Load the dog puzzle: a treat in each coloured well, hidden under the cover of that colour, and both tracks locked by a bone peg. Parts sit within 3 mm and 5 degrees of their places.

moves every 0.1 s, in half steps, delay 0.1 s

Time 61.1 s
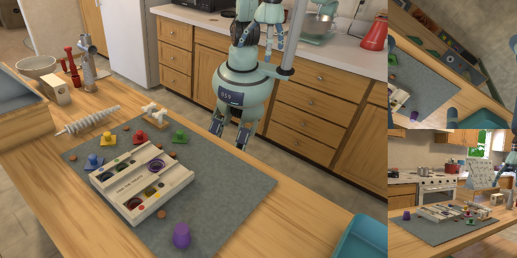C538 R563578463500600501585500447142t500418647i571541647m429541647e557499548

hold
B503502498
B509507494
B518514488
B528520483
B535526478
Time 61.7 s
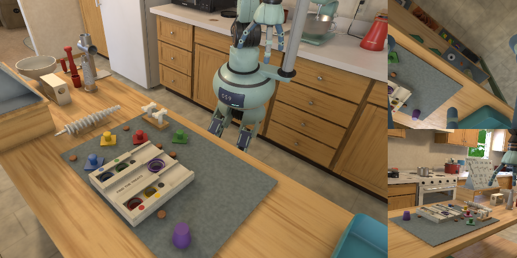C538 R562578457500600500584500445142t500418647i571541647m429541647e558499543

B540529475
B543531473
B545533472
B543532473
B540529474
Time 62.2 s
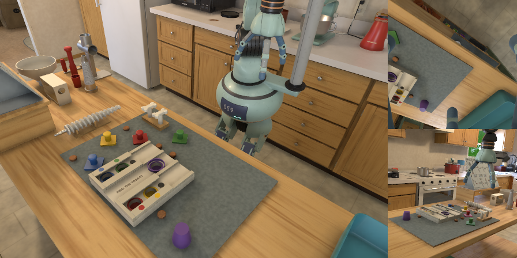C538 R553578425500600501577500436142t500418647i571541647m429541647e558499510

B534525478
B528520483
B520514488
B510507493
hold
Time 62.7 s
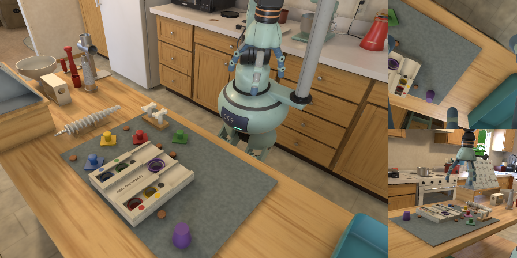C538 R546578409500600501573501432142t500418647i571541647m429541647e557499494

hold
hold
hold
hold
hold
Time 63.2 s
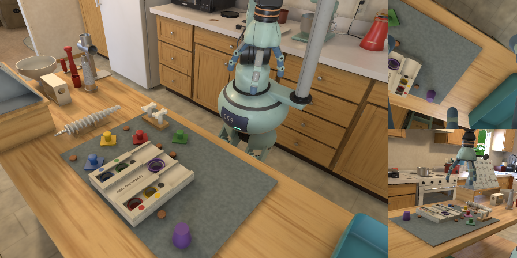C538 R547578410500600501573500432142t500418647i571541647m429541647e557499494

hold
R488510499500498500500t500505500i495497500m505497500
R476524499502496500500t500512500i490494500m510494500
R464534498502492498500t500511500i490494500m510494500
R456540499502488498500t500509499i491495499m509495499
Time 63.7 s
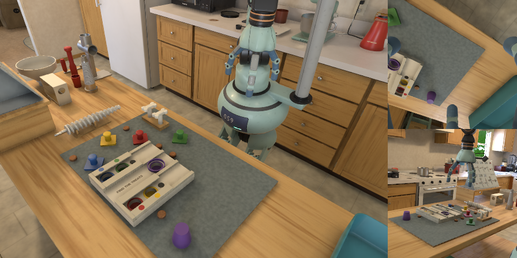C538 R543581410501600502575501434130t500427647i563536647m437536647e557499493

R448548500502486498500t500506500i491495500m509495500
R441554499504484498500t500505500i490495500m510495500
R437558497504484498500t500506500i490494500m510494500
R437558497504484498500t500507500i490494500m510494500
R437556499502484498500t500508500i490494500m510494500
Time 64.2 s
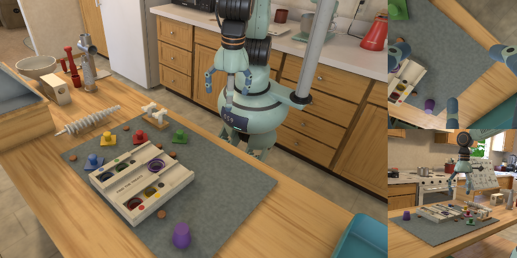C538 R526597410505600505584499446097t500439647i547527647m453527647e553501481

R437556499502484498500t500508500i490494500m510494500
R437558497502484498500t500508500i490494500m510494500
R437558497504482498500t500509500i490494500m510494500
R439556499504482498500t500509500i495497500m505497500
R439556499502484498500t500511500i495497500m505497500
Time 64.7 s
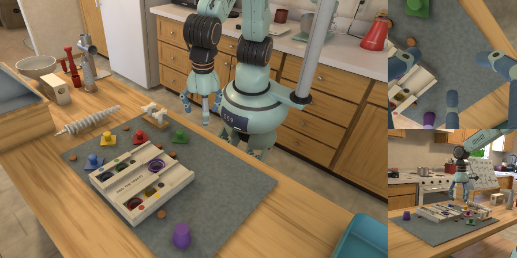C538 R511611410507599508591497459069t500451647i534519647m466519647e546505471

R437558499502484498500t500512500
R439558499502482498500t500503500i494497499m506497499
R439560499502482496500t500509497i485492495m515492495
R441556499504482496500t500504499i497498499m503498499
R448552500504482496500t500503500i505503501m495503501
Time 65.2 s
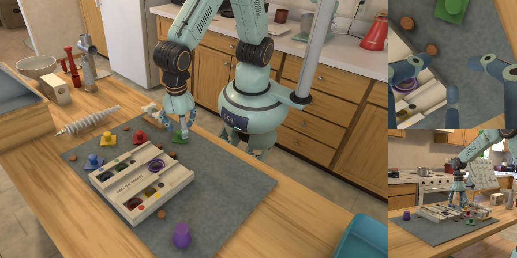C538 R494627409510599512596493474043t500465645i523513644m477513644e533514459

R460544503502484496500
R478536502500490498500t500499501i505503501m495503501
R492528503
R498516502500498502500
hold
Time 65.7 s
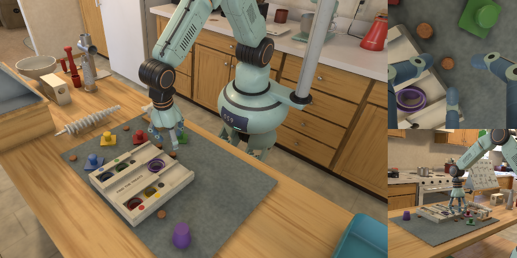C538 R487637410511598514598491484054t500465647i530517646m470517646e525522453

hold
hold
R506508495
R511516493
R513518490
R511516491498502500500
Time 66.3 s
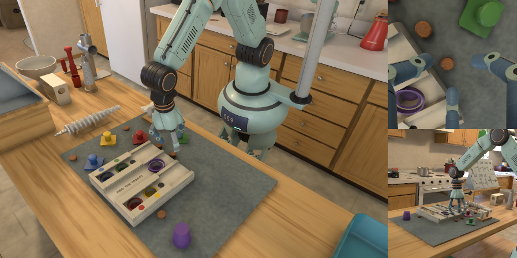C538 R488639409511598514598491485054t500465647i530518646m470518646e525522452

R506510495
R502504500
hold
hold
R500514502t500506500i495497500m505497500
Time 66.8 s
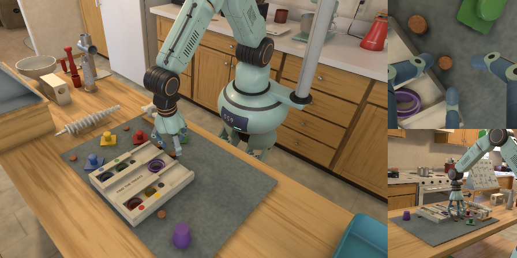C538 R490641408511598513598491484054t500465647i530518646m470518646e525523451

R502528504502498500500t500512500i490494500m510494500
R502534504t500512500i490494500m510494500
R504534504t500502500i498499500m502499500
R502524504t500503499i496498499m504498499
R502512502t500501500i499499500m501499500
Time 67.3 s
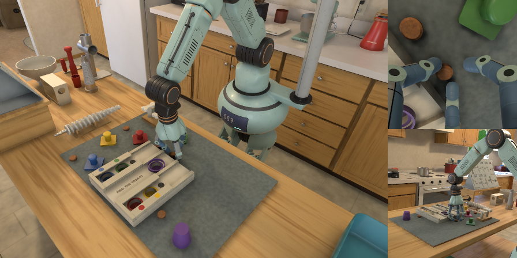C538 R490649409511598514598491484034t500475646i522513646m478513646e522527448

Rt500504499i496498499m504497499
Ri497498499m503498499
R500502500t500503499
hold
hold
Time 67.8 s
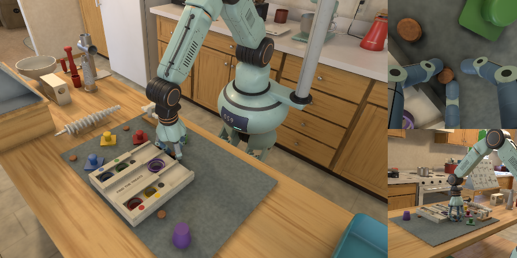C538 R490650409511598514598491484027t500478646i518510645m481511646e522527448

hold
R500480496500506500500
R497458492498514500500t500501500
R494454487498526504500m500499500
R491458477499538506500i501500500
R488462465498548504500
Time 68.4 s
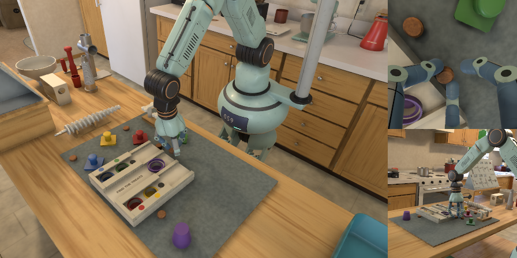C538 R490643408511599512596493474026t500479646i518510645m481511646e524524450

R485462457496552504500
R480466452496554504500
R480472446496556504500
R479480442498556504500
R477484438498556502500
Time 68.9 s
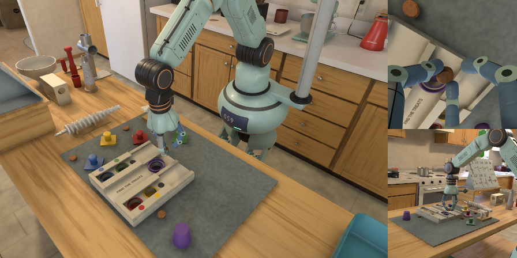C538 R485633395510599505573496432027t500479646i518510645m481511646e524524449

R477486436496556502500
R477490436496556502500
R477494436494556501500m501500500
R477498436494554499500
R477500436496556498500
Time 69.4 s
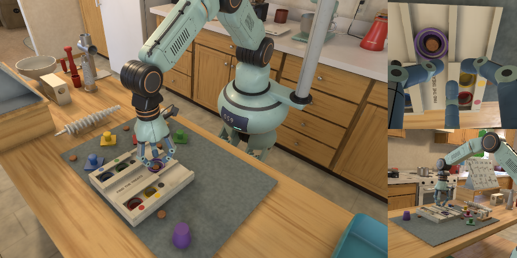C538 R478630376509600497523495403026t500479646i518510645m482510646e520535441

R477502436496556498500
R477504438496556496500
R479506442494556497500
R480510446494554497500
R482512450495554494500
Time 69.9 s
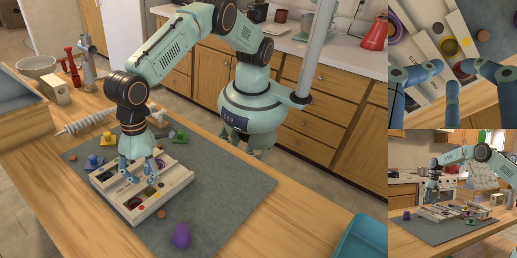C538 R472631361508599490475492403026t500479646i518510645m482510646e517545434

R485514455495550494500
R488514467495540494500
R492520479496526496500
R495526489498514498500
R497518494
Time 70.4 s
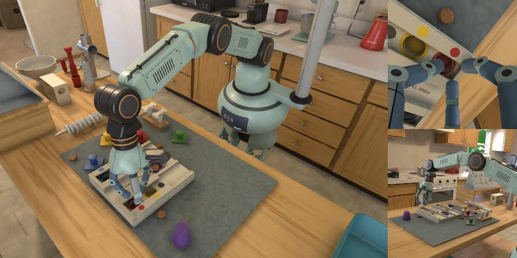C538 R468635350507598484439491421026t500479646i518510645m482510646e514557429

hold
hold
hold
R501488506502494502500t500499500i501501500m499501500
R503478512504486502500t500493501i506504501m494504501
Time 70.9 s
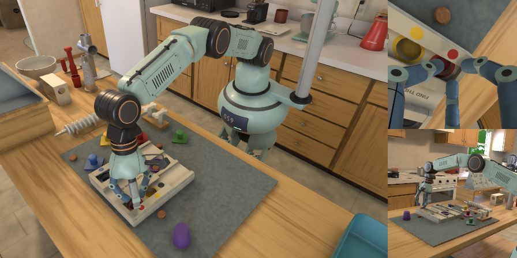C538 R468637350507598484438492422026t500479646i519510645m482510646e513559429

R504480522508474501500t500487501i511507501m489507501
R505486530510464501500t500487500i511507501m488507500
R509492541512456501500t500492500m492504500
R510494551514452500500m496502500
R510496555516450498500
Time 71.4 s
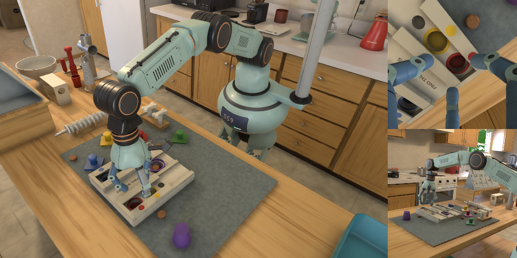C538 R470633358510599494465498406054t500465647i530518646m470517646e514555430

R511498557516448496500
R511502559515448494500
R511502559515448492500
R510506555515450488500
R510508551513452488500
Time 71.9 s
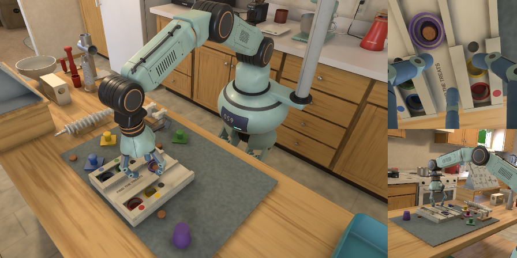C538 R473633375513598513514511402055t500465647i531518647m469518646e515549433

R509510543511456489500
R508510535511462489500
R505512524507472491500
R504512516505482493500
R501506508504490496500
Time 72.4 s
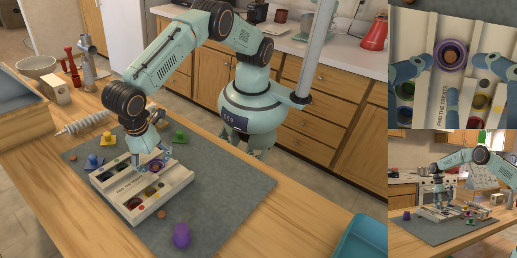C538 R475635384516595526548516414055t500465647i531518647m469518646e515548434

R500502502
hold
hold
R500500500492504503500t500506500i495497500m505497500
R500502502484510504500t500512500i490494500m510494500
R503504506476516505500t500512500i490494500m510494500
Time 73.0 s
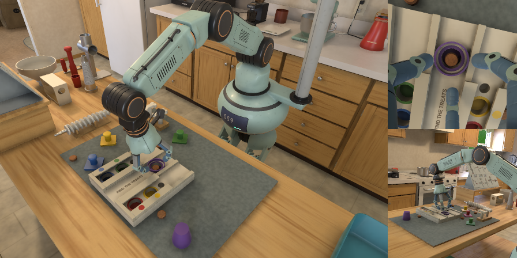C538 R475636385516596524548513414049t500468647i529517647m472516647e515545436

R503506506470520503500t500512500i490494500m510494500
R503504506464522502500t500512500i490494500m510494500
R503506506460524501500t500512500i489494500m511494500
R503506508458526501500t500506500i493496500m505497500
R503508508460526499500t500504500i495497500m505497500
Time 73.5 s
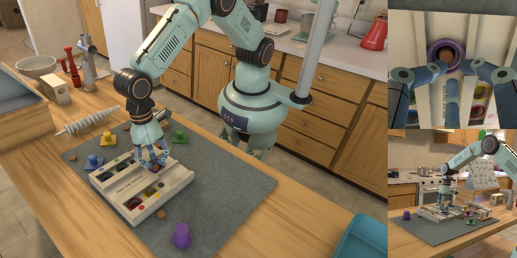C538 R476638386515599494532489406016t500486647i515509647m486508647e517533446

R503508508459526495500t500503499i496498498m504498498
R501508508459524495500t500507497i493495496m508495496
R501506508463522494500t500499500i499499500m501499500
R501506506471518493500t500498501
R500510502479512494500
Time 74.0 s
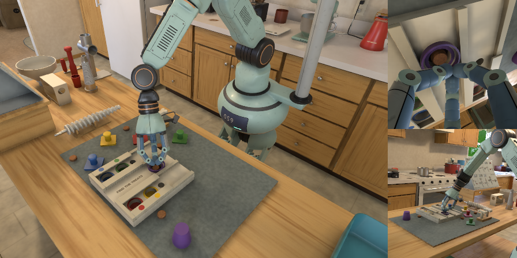C538 R477640387512588455509454412001t500492646i508504645m492504645e517524456

R500512500485508496500
hold
hold
hold
hold
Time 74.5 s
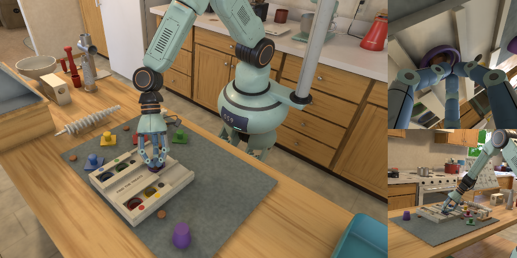C538 R477641386511582444502444417005t500490647i509505647m491505647e516525457

R502506502
R502514504
R500514502
R500508500
hold
Rt500498501
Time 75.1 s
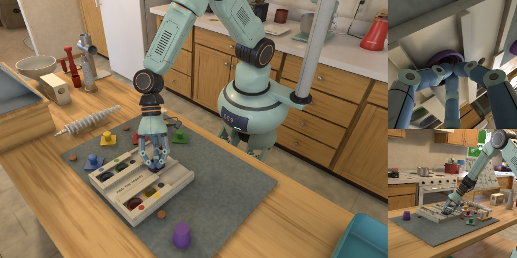C538 R477643387511582444502444417003t500492646i509505647m491505647e515526457

Rt500497501
Rt500496501
R502504500500500498500t500492501i503502500m497502500
R502502498509500491500t500490502
R502502498521500486500t500490502
R502502500521500488500t500490502
R504502502515500490500t500492502
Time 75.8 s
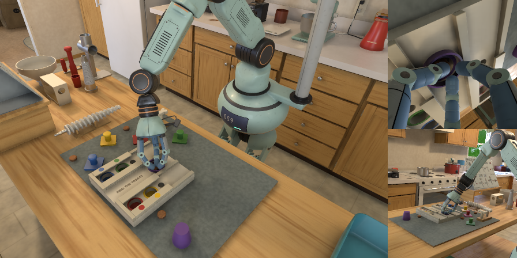C538 R477643387517587454498453412011t500487645i512507647m488507647e514527455

R504502504517500488500t500492503
R502504504521500486500
R500506502515500490500
Rt500495503
hold
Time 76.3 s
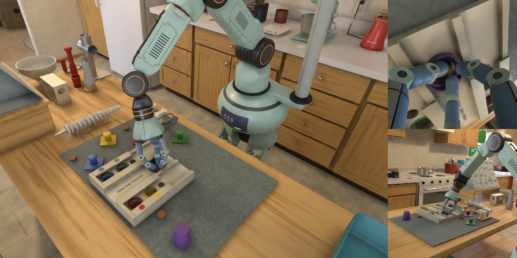C538 R478643387525590464495464407013t500485646i512507647m488507647e513530453

Rt500495503
R502504502502500498500
R502502502509500493500
R502500502517500490500
R502500502519500488500
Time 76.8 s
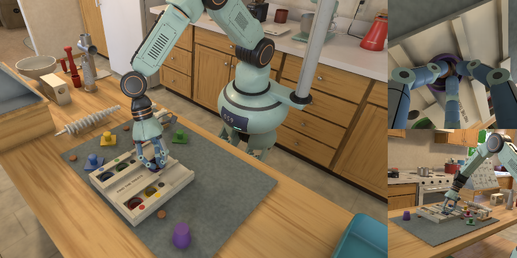C538 R478643388527591468494469405012t500485647i512507647m488507647e513531452

R505498506521500488500
R505496507524500485500t500496502
R505494507528500483500
R507494509519500488500
R507496511
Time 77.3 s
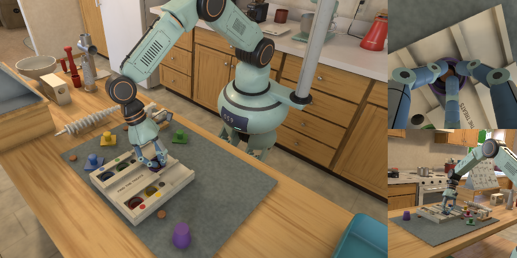C538 R479642390539591488491491401012t500485647i512507647m488507647e510538447

R509496511t500496502
R507498509
R505500507
Rt500497500
Rt500502498
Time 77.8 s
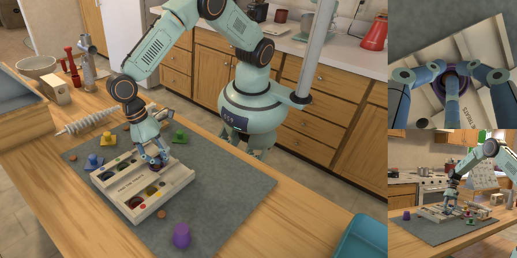C538 R481641392540591489491492401015t500482649i512507647m488507647e510537448

Rt500504498
R500496500t500497499i505503500m495503500
R500480502502502500500t500484499i516509500m485509500
R499464506504504504500t500481500i518510500m483510500
R496468521509514509500
R496480539516524514500m493504500
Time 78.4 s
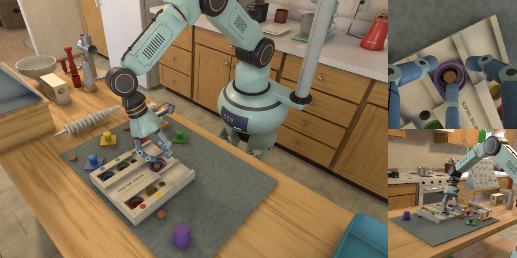C538 R480636393538592490488494401045t500468647i526515647m474515647e511535449

R494488557518532520500
R492492569521536524500
R490498574521538526500
R492502571517540528500
R493506561515536524500
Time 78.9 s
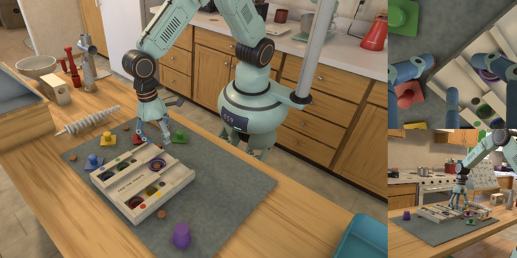C538 R478634410516599498457505410054t500465647i531517647m470517647e520522457

R495510547510528519500
R497520527508518513500
R499524512505510507500
R500518504
hold
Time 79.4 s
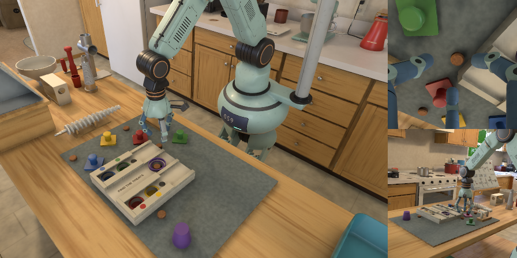C538 R477639420503600503439504421054t500465647i531517647m470517647e524518460

hold
hold
R502524504500500502500t500513500i490494500m510494500
R503548506
R503550506t500511500i489494500m511494500
R500538502i495497500m505497500
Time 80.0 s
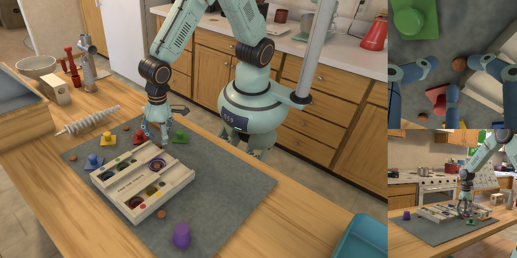C538 R477644420502600504439504421038t500475647i524514647m476514647e522520459

R502524502t500502499i498499499m502499499
R500512500t500504498i496498498m504498498
R500504500t500501500i498499500m501499500
hold
Rm501500501
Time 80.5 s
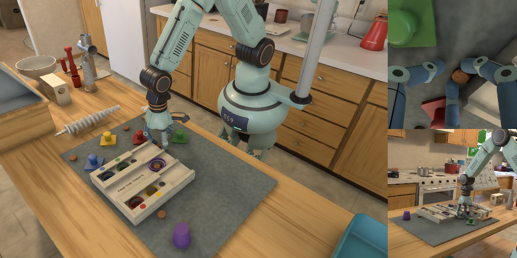C538 R477650421502600504439504421025t500481646i519510646m481510646e520523457

Rt500499500
hold
hold
R498478498500496500500m502500500
R495454494500490500500i498500500
R486438485498478500500m502500499
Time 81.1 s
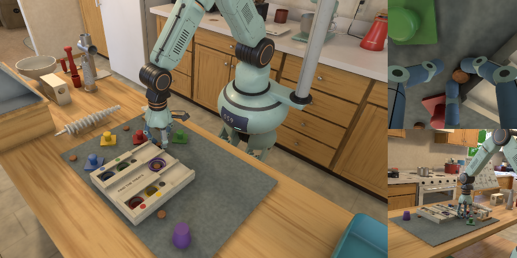C538 R477645420502600503442504418026t500479647i518510647m482510647e521520458

R477434472500466500500
R461436456500456500500
R449444441500450500500
R438460431500446500500i498500499
R433476425500446500500
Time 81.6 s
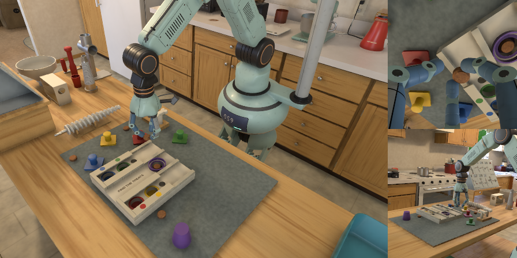C538 R467630409501600503475503403026t500479647i518510647m482510647e522521458

R431492421500446502500
R430504419500446502500
R433514423500448502500m502500499
R436520429500448502500
R449522441498454500500
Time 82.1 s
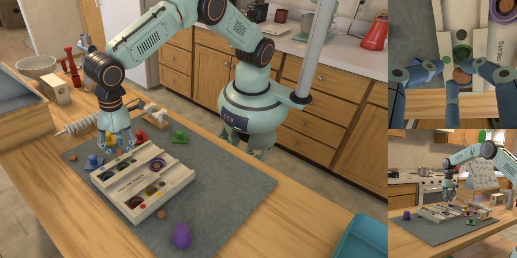C538 R448630388499600504526504404025t500479647i518510647m482510647e510540445

R463526456498462500500
R477528474498476502500
R486530485498488502500
R493518493
R498506498500498502500
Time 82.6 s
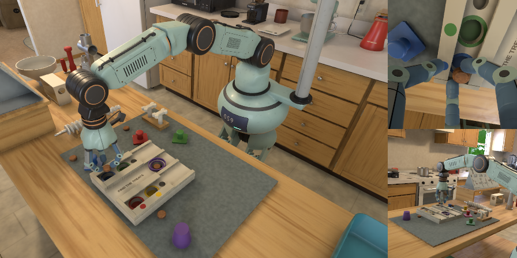C538 R441638380498600503550503413025t500479647i518510647m482510646e503560438

hold
R500500500500500500500i498500499
R500500500
hold
R500500498
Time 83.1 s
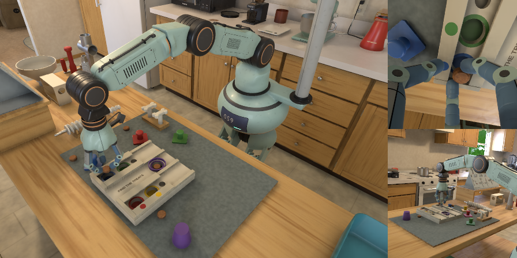C538 R440638380498600503550504414025t500479647i518510646m482510646e503560438

R500500496
R500508496
R500514498i498501499
R500514500
R502510500
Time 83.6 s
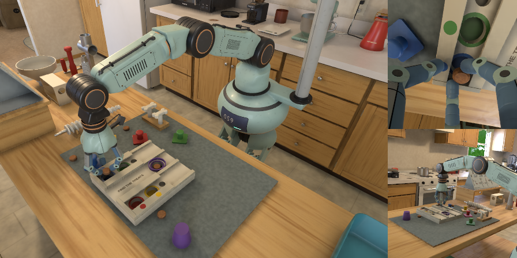C538 R440639379498600503550504413025t500479647i518511646m482510646e503561437

Rm502500500
hold
Ri498499500
hold
Rt500496500i502501500m498502499
